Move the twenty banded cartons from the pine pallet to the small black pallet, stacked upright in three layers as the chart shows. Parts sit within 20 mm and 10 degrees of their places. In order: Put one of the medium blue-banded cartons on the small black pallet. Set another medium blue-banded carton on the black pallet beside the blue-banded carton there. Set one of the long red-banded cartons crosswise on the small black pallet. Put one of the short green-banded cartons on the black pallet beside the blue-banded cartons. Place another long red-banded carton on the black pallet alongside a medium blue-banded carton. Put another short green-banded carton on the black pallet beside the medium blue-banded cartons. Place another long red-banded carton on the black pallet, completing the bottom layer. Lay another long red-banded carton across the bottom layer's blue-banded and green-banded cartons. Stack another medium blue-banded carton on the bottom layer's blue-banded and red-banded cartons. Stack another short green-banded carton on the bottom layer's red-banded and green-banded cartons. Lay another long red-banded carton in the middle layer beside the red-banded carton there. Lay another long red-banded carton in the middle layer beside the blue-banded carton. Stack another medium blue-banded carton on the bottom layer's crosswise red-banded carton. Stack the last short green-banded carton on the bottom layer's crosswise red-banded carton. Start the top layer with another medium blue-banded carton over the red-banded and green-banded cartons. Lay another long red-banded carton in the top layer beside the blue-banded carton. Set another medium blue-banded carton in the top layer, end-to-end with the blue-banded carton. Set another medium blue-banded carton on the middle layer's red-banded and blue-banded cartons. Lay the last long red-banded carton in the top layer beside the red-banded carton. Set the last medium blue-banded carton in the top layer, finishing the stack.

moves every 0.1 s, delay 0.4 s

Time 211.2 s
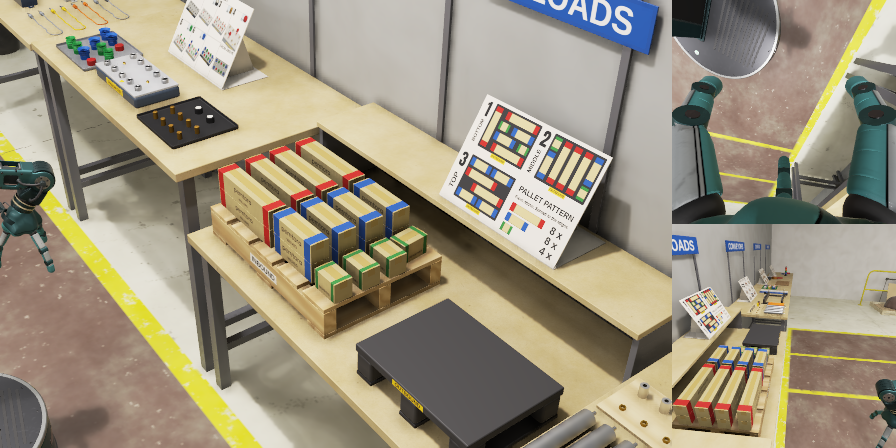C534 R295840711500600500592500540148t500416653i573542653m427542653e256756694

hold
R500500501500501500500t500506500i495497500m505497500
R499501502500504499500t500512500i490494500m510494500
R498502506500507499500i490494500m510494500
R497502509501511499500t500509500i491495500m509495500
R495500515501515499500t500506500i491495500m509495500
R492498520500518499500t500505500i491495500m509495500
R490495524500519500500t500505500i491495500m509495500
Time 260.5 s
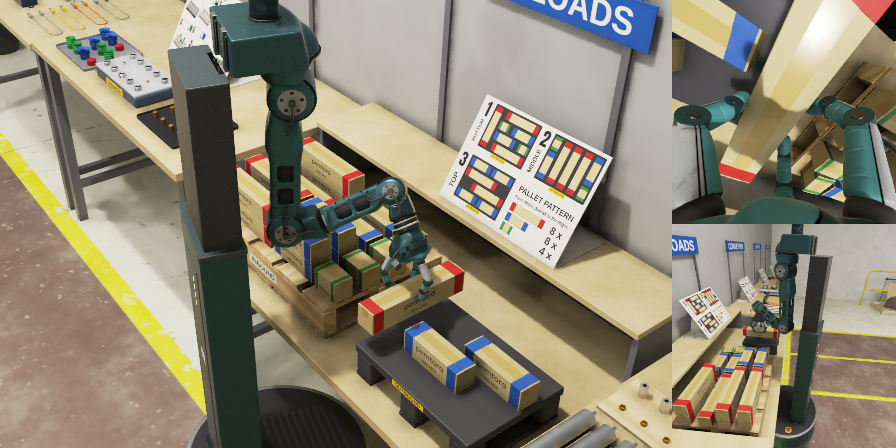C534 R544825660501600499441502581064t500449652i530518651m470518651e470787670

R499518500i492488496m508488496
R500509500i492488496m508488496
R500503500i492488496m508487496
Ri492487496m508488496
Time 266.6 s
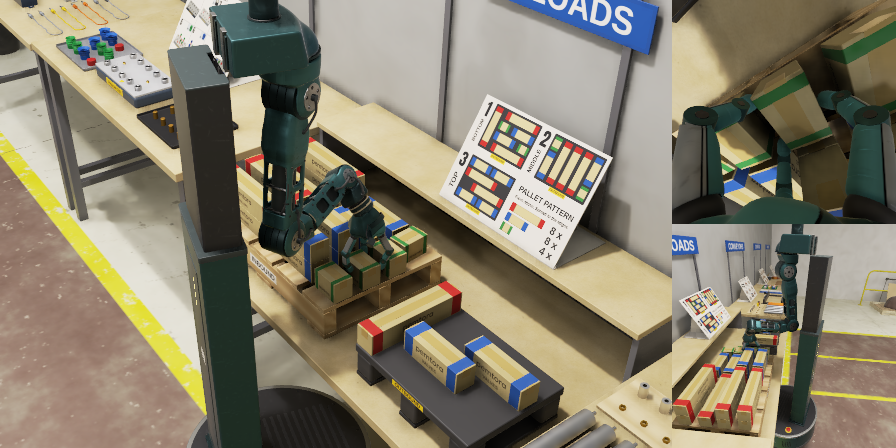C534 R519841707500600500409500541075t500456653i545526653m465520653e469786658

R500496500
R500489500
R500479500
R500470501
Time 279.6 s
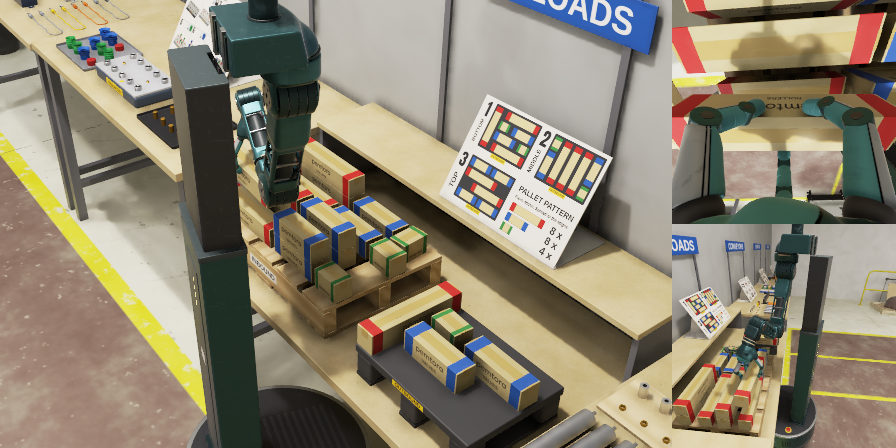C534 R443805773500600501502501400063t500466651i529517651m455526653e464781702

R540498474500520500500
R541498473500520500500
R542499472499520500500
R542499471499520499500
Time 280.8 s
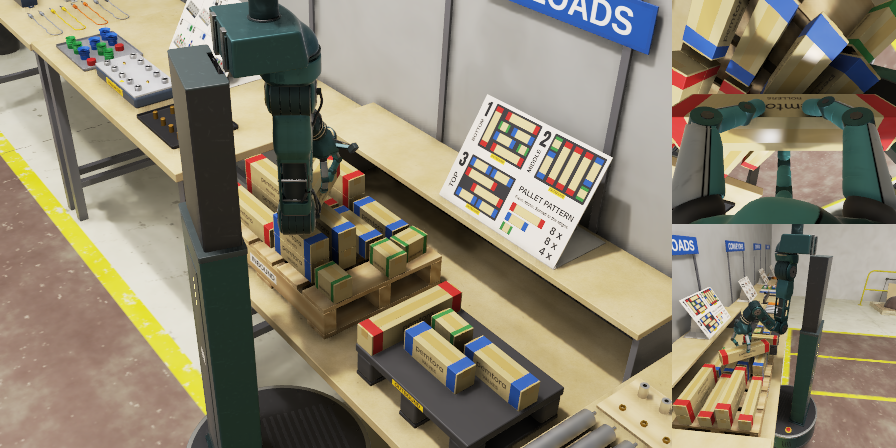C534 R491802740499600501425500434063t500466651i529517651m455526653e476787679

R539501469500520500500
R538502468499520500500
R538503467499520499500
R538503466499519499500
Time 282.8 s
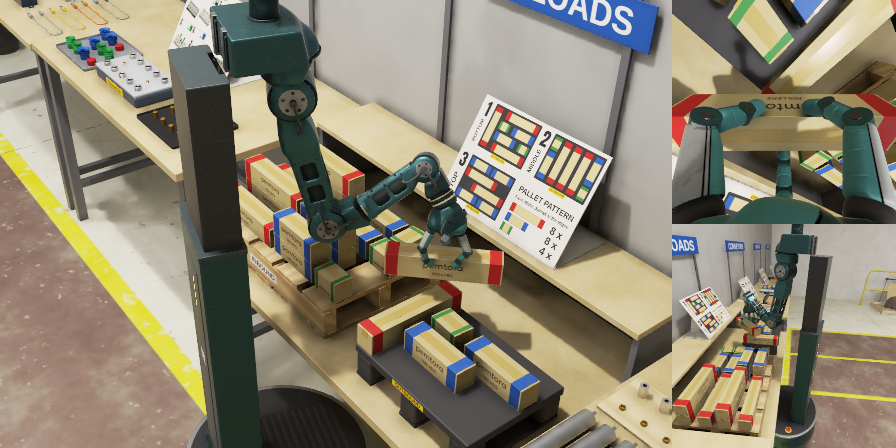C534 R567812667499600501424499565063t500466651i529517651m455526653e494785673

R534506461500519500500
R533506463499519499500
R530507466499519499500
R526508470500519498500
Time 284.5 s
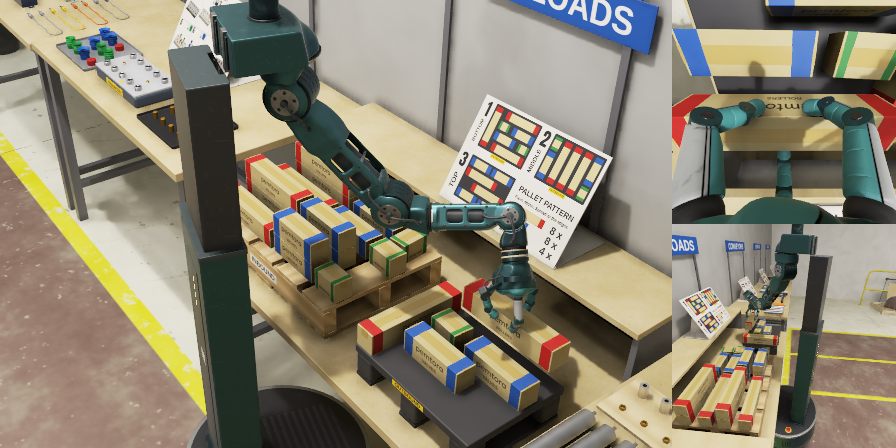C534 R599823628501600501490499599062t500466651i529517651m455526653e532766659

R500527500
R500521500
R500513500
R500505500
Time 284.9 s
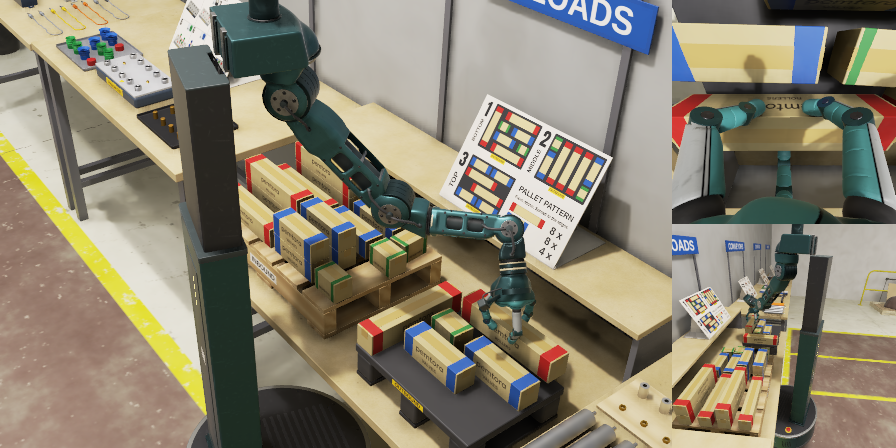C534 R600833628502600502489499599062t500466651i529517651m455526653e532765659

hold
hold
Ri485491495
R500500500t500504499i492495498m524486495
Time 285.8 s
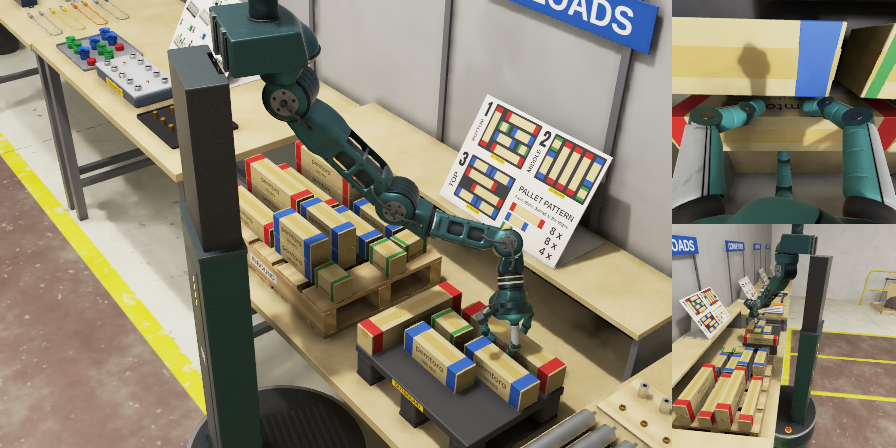C534 R600841628502600502489498599063t500466651i529517651m455526653e535763658

R497475507499495501500t500500499i501501500
R494477516499489501500t500502500
R489484526499484501500t500502500i498499500
R485489535500481501500m499500501
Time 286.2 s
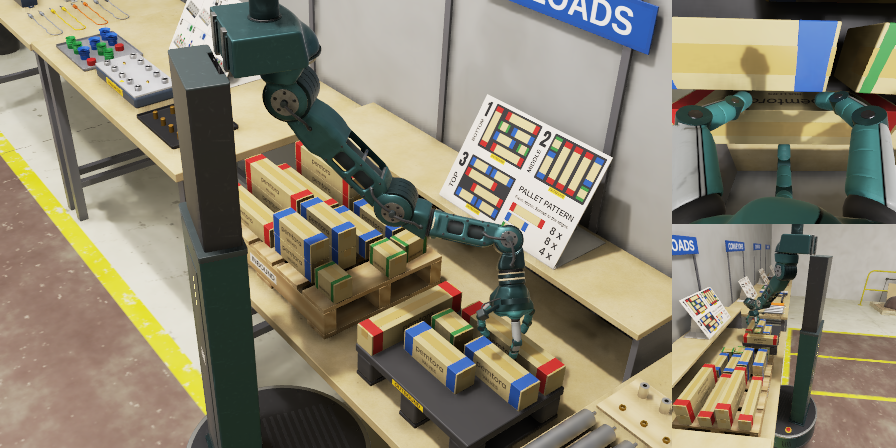C534 R600838629502600502488499599086t500448653i544525653m455526653e534764658

R483491539500480501500
R481493543500480501500
R481495544500481500500
R479496545500481500500
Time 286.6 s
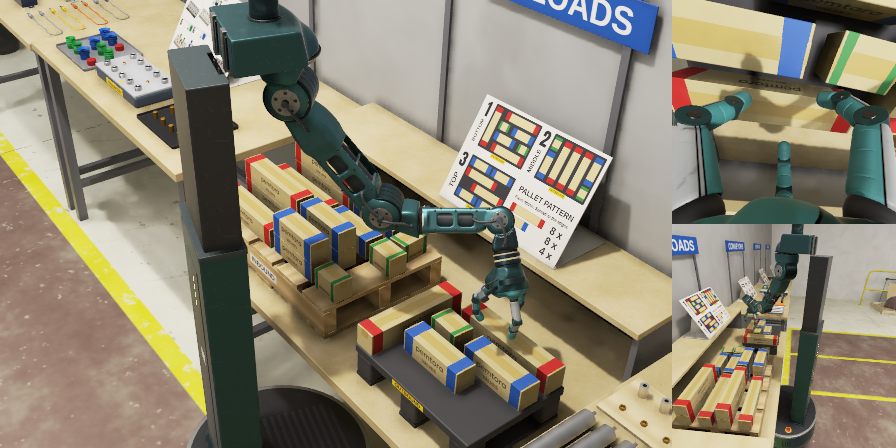C534 R597829636501600500472500596084t500449652i544525653m458525652e527770662

R479497546500481501500
R478497547500481501500
R478497547501481501500
R477497547501481500500
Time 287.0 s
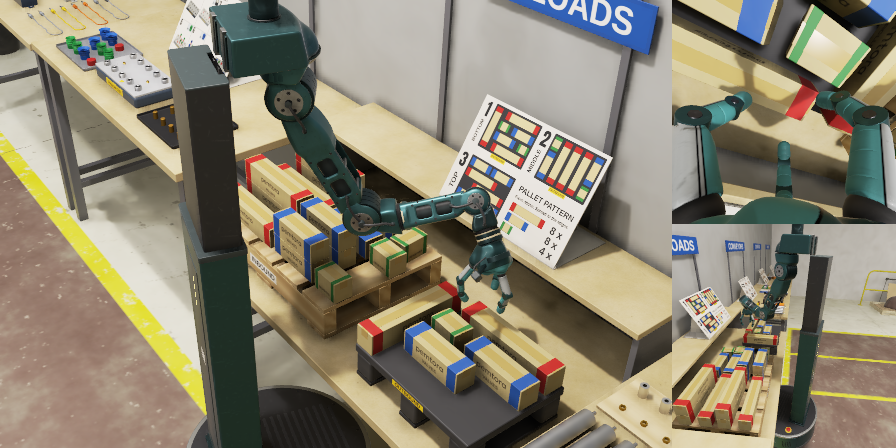C534 R589826654501600500446501584084t500450653i544525653m457525653e515778669

R477498547501481500500
R477498546501481500500
R477497546501481501500
R477497546500481501500
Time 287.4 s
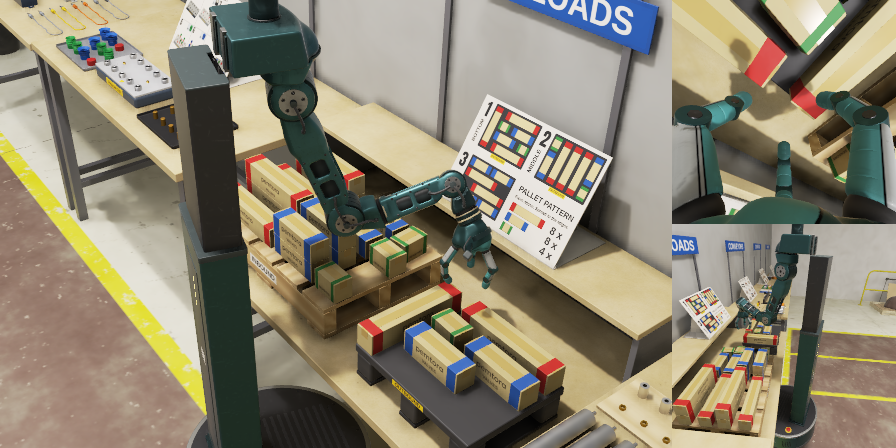C534 R580825673500600499425500566084t500450653i544525653m457525653e505782675

R477498546500481501500
R478498545501481500500
R478499543501481500500
R478499542501481500500
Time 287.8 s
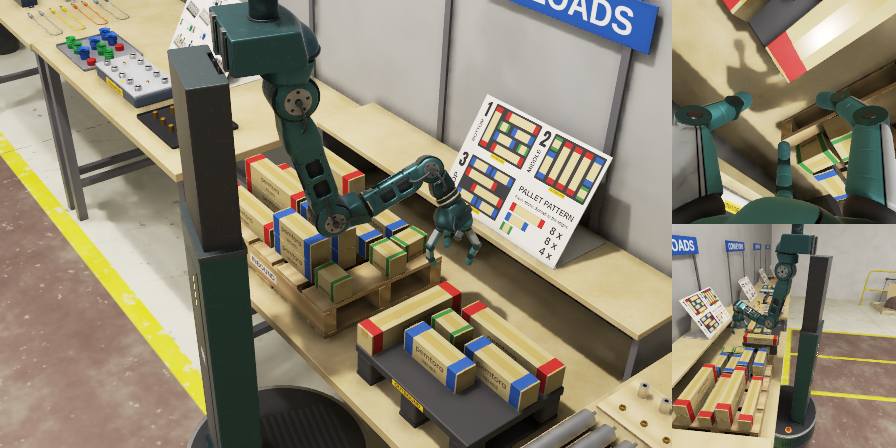C534 R570824693500600500410500543084t500450653i544525653m457525653e496785678

R479501540501481501500
R481502537501481501500
R483504532501482501500
R487505525501485500500
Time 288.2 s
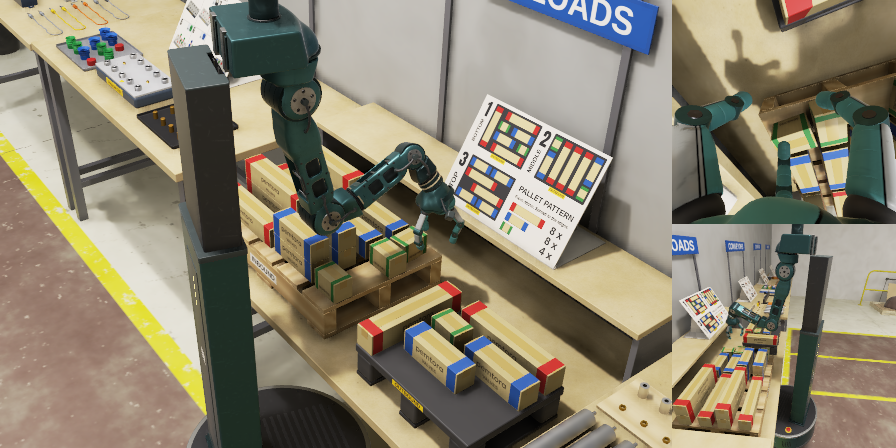C534 R561823711501600499402501517084t500450653i544525653m457525653e491785680

R490506518501488500500
R494505511500491500500
R496504506500494500500
hold
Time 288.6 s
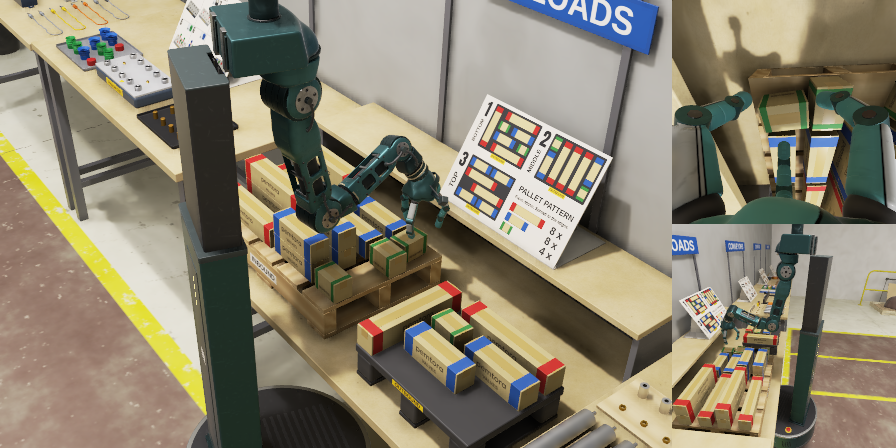C534 R554824726500600500400500491084t500450653i544525653m457525653e489785682

hold
R500500500
hold
R500501500t500501500m501499500
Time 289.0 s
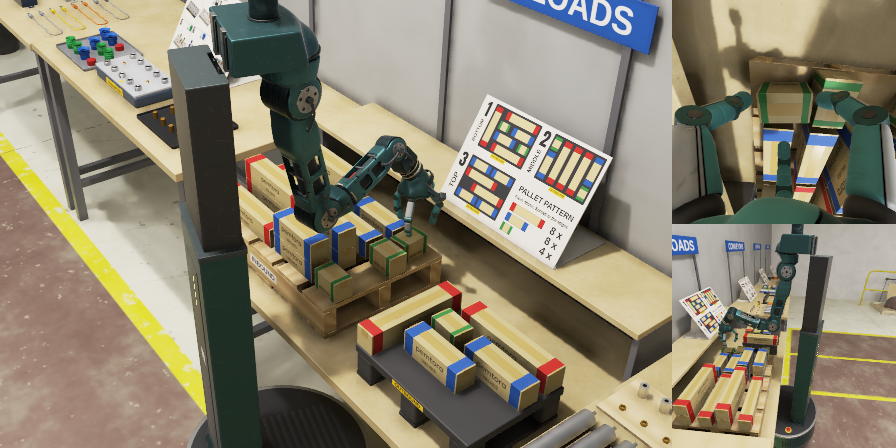C534 R551826730500600500402500479084t500450653i544525653m457525653e488786682

R500506500t500504499i494497499m506497499
R499513501t500501500i499500500m501500500
R499520501
R499524501
R499521500
R499515500
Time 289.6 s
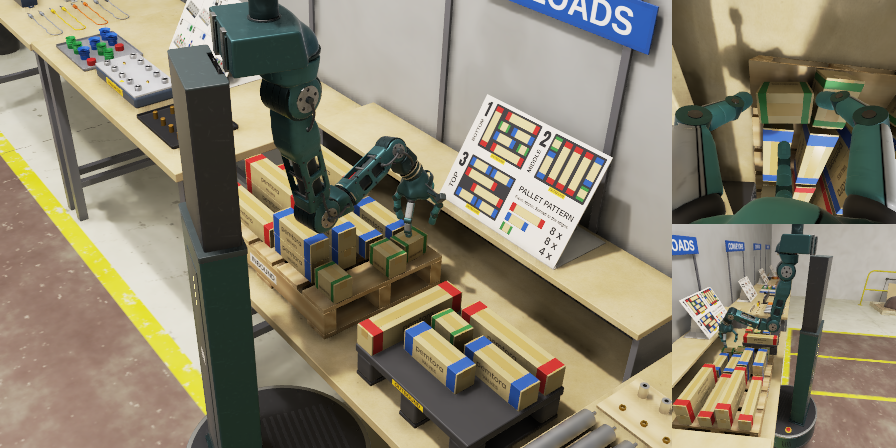C534 R551827730500600500402500479082t500451652i543525652m458524653e488786682

R500509500
R500505500m499501500
R501503498m498501500
R503503497
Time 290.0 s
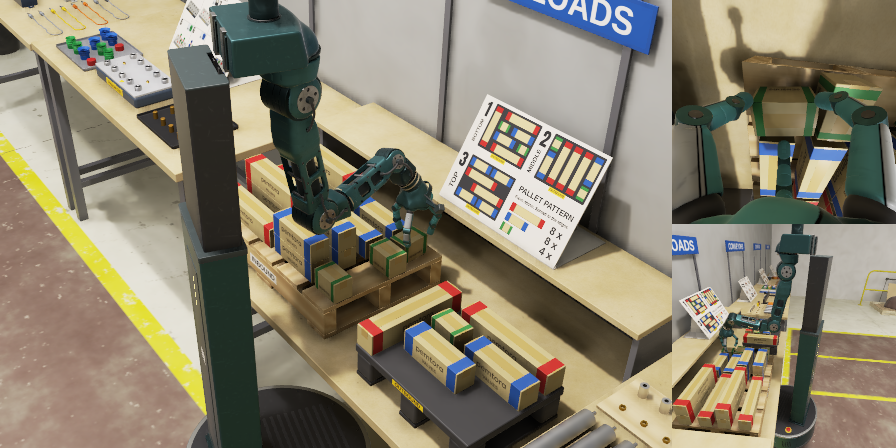C534 R551836731500600500402500479081t500451652i543525653m458524653e487786681

R504502496
R504500496m499501500
R504499495
R504499495
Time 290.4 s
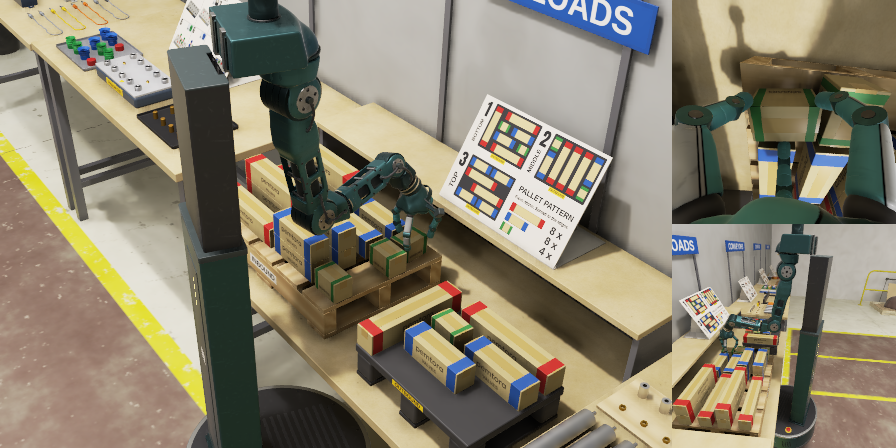C534 R551838730500600500402500479081t500451652i543525653m458524652e487786681

R503493497m501500500
R501487499
R499484502
R497486503
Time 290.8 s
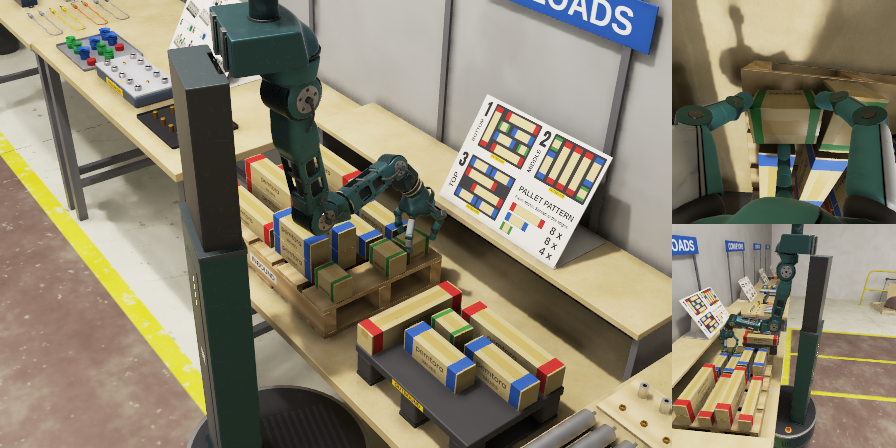C534 R553838729500600500402500480083t500451652i543525653m456525653e487786680

R497491503
hold
hold
hold
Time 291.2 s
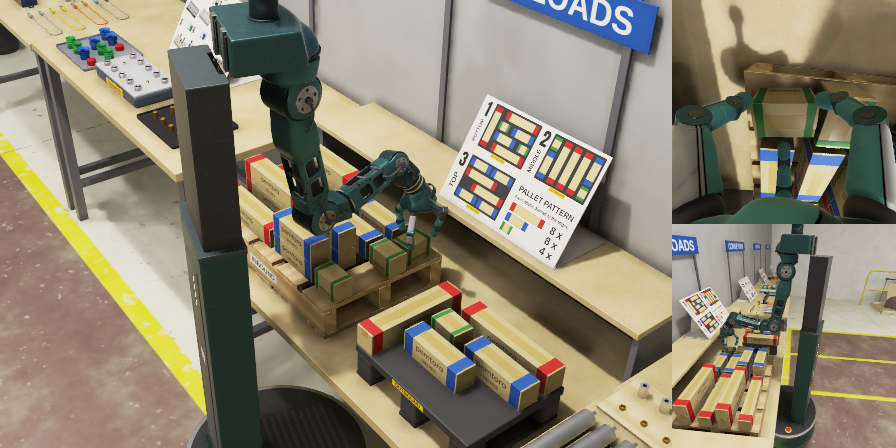C534 R553834728500600500402500480083t500451652i543525653m456525653e487786681

R503503497t500494500i505503500m496502500
R505507494500501500500t500493500i506504500m494503500
R504514495
R501519498t500497500
R500518500
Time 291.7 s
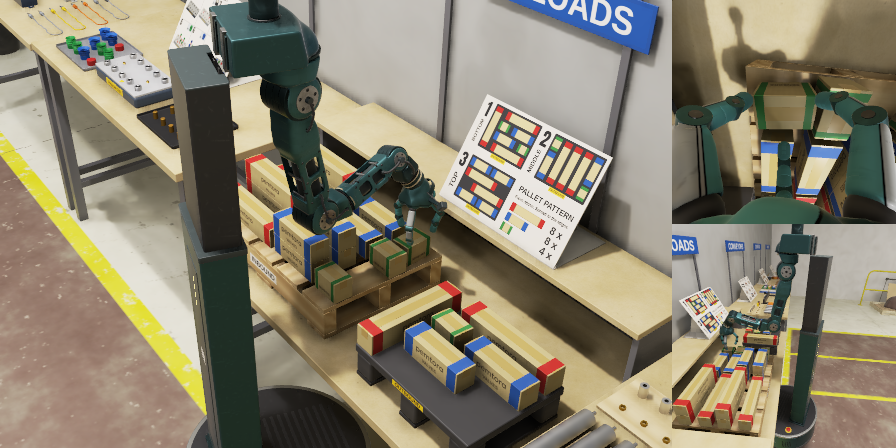C534 R552832729500600500402500479083t500451652i543525653m457525653e487786681

R500513500
R500507500
hold
hold
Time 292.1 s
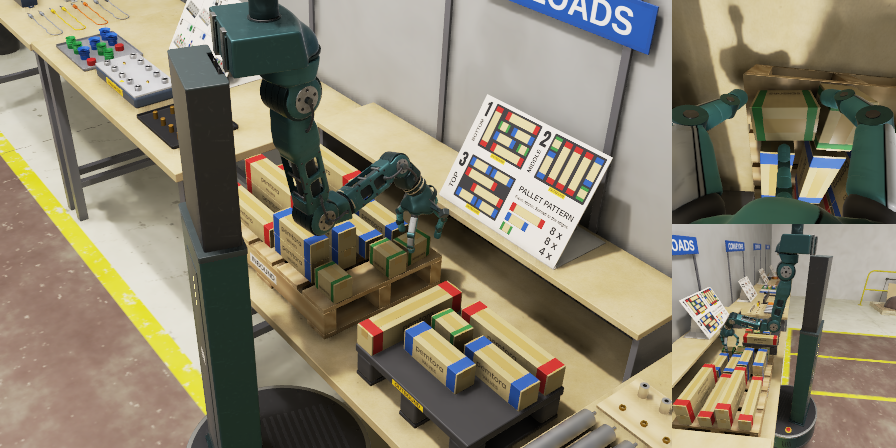C534 R554837727500600500402500480095t500444652i548528653m451528653e487786680

hold
Rt500506500i495497500m505497500
Rt500511500i490495500m510494500
Rt500512500i490494500m510494500
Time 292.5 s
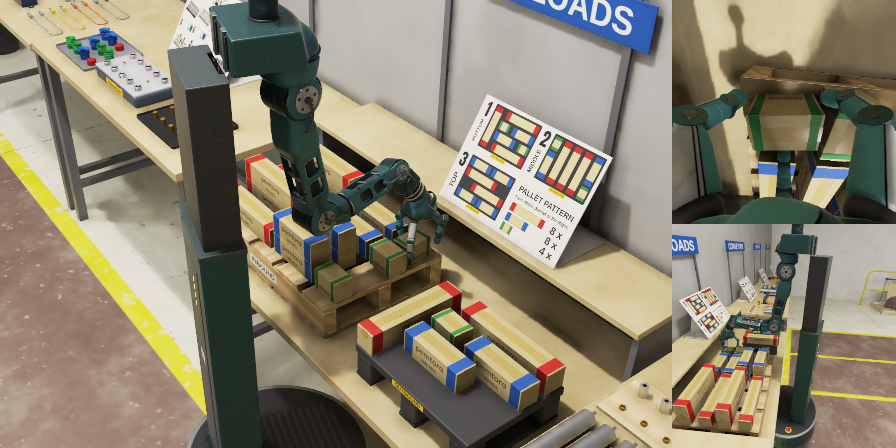C534 R554841727500600500402500480096t500444653i549528653m451528653e487786680

Rt500512500i490494500m499501500
Rt500504500i490494500
Ri496498499m506497499
Rt500509498i488493497m519489497
Rt500516496i482490494m528484494
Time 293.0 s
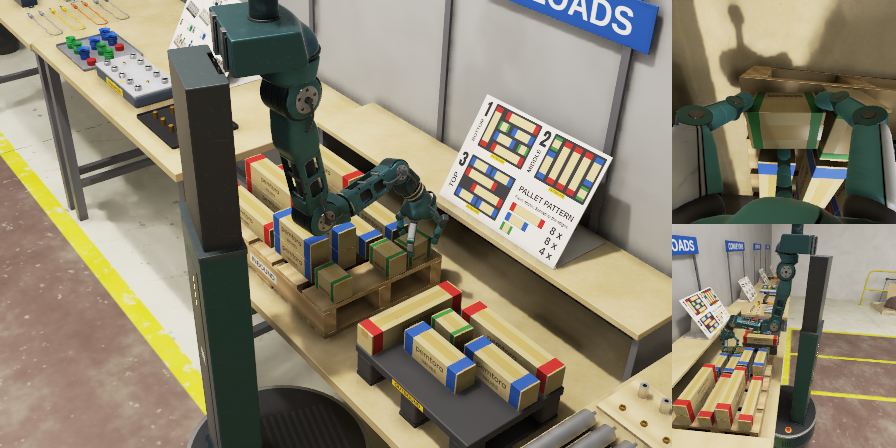C534 R554841727500600500402500480079t500453653i541524653m458524653e487786680

R500496500t500518495i479488493m528484493
R500490500
R500480500
R500470500
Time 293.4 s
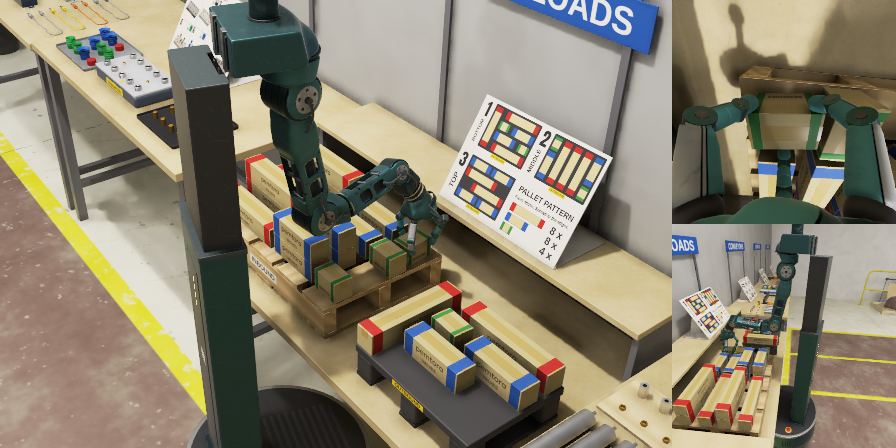C534 R554841727500600500402500480072t500458653i535520652m457525652e487786680

R500463499500501500500
R500461498500502501500m529483492
R503466489500506501500
R507474475500512501500
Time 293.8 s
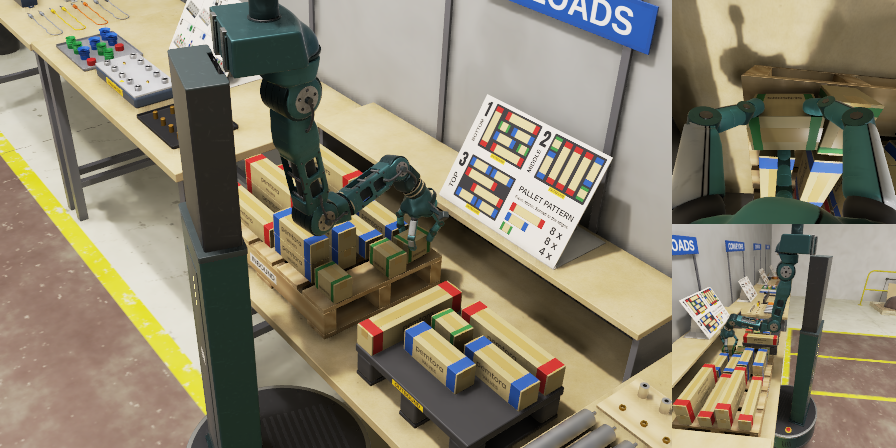C534 R554837727500600500402500480063t500465651i529517651m456525653e487786680

R511483461500517500500
R513489451500519500500
R513494445499520500500
R513496444499519500500
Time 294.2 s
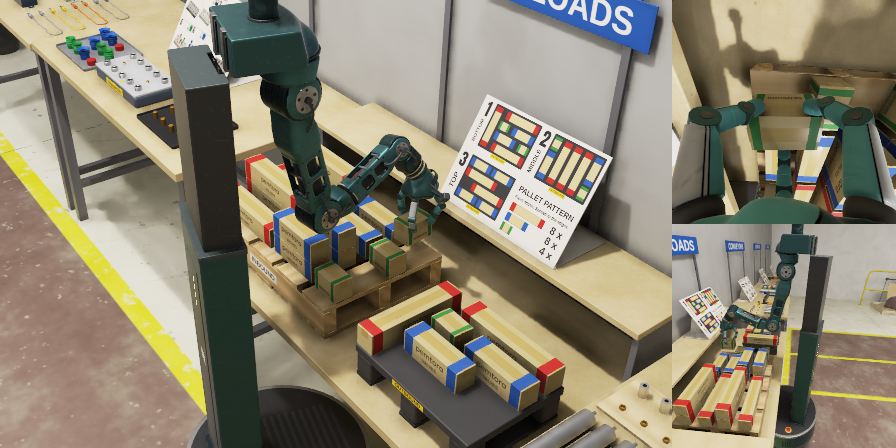C534 R554822726500600500401500484063t500465651i529517651m456525653e489785682

R513498445499518500500
R513499445500518500500
R513500445500517500500
R513500444499517500500
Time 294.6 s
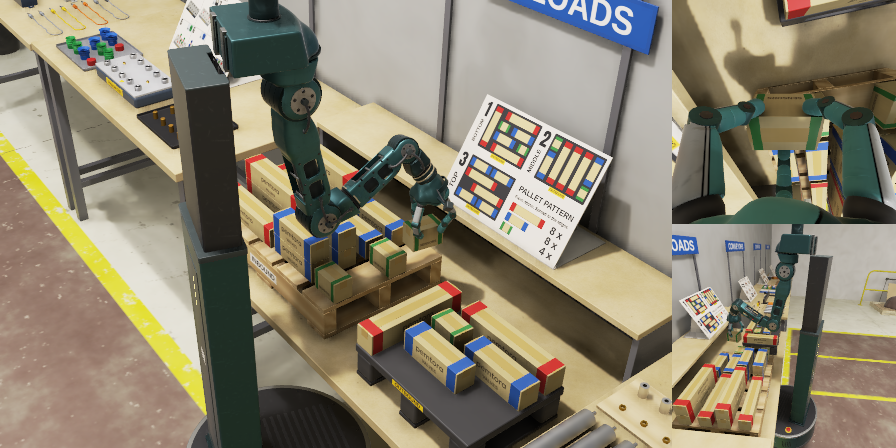C534 R559816707500600501401500510063t500466651i529517651m456525653e489786678

R513500444499517500500
R512500444499517500500
R512500443499517500500
R512500444499516499500
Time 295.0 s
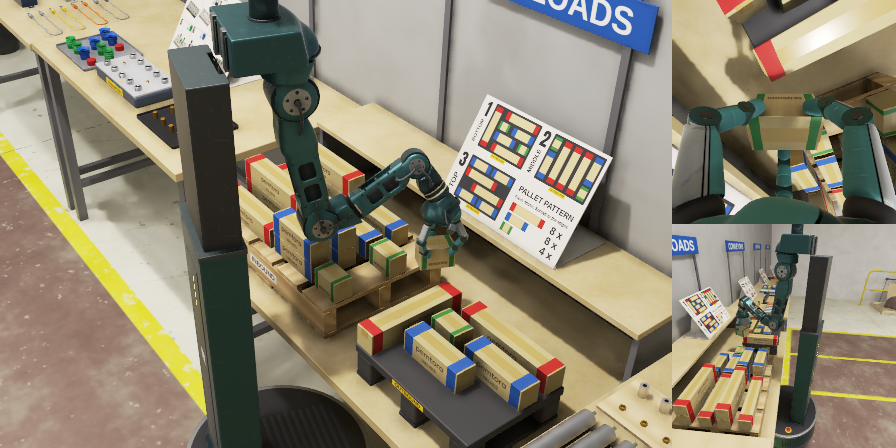C534 R564816684500600501406499535063t500466651i529517651m456525653e489786674

R512500444499516500500
R511500444499517500500
R511500444499517500500
R511500443499517500500
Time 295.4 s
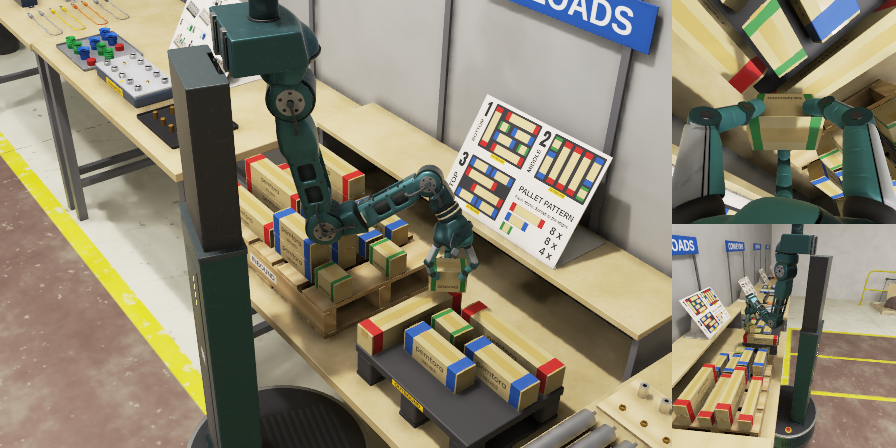C534 R569816660499600501418499557063t500466651i529517651m456525653e494785670

R511500444499516500500
R511500444499516499500
R510501444499517499500
R510501443499518500500
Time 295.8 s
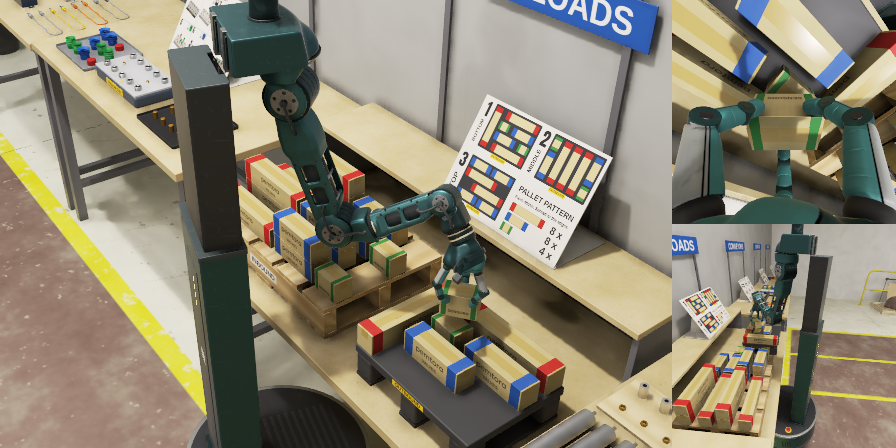C534 R573817637499600501434499575063t500466651i529517651m456525653e502783664

R509502445499518500500
R509504447499517499500
R507506454500516499500
R505508465500515499500
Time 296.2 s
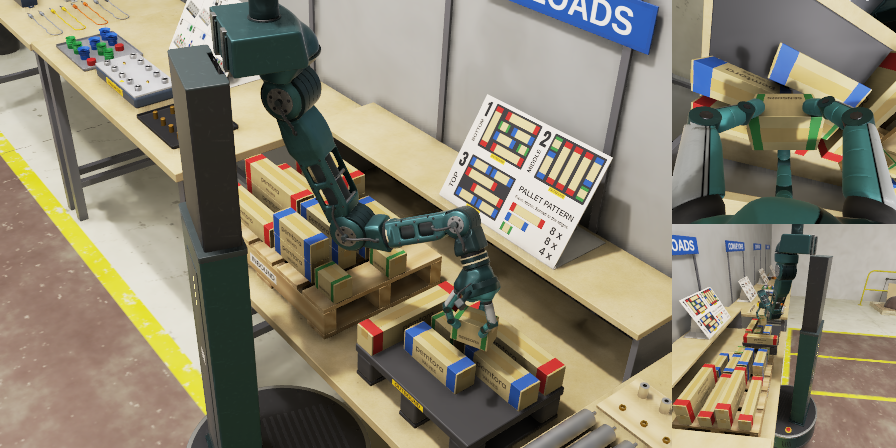C534 R577817613500600501453499588063t500466651i529517651m456525653e511778655

R503509477500511499500
R502508487500508499500
R502505494
R501502498499502499500
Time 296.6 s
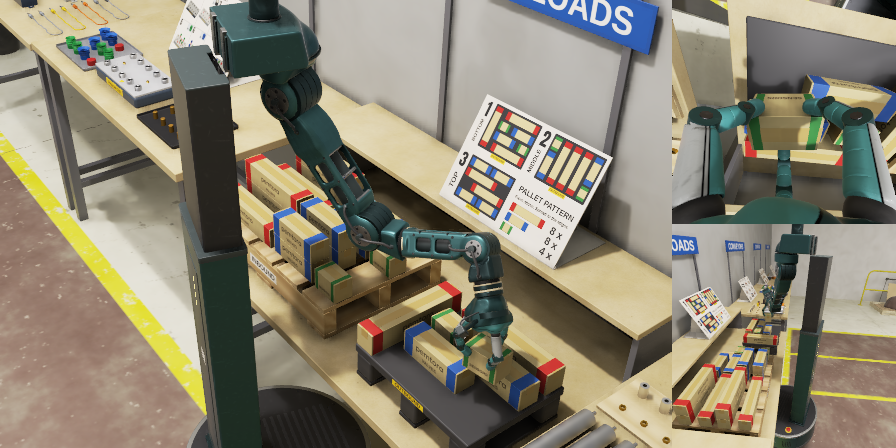C534 R580819591500600501477499597063t500466651i529517651m456525653e521770643

hold
hold
R500499501
R500502501
